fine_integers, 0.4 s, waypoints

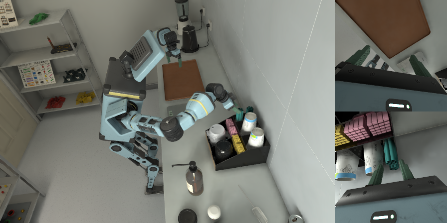R 688 -272 234, 61 2 -79, -2 100 0, 45. L 380 282 247, 1 -1 -100, 64 -77 1, 110. Base. Camera 367 -1182 1165, -5 72 -69, 99 -7 -15
68796,-27203,23417,-278,24827,113,4494,38038,28244,24747,29453,10720,73,10999,0,0,0

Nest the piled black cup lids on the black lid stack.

68355,-32852,26984,1708,25505,891,4494,38046,28250,24743,29451,10721,76,11000,1,-2,0
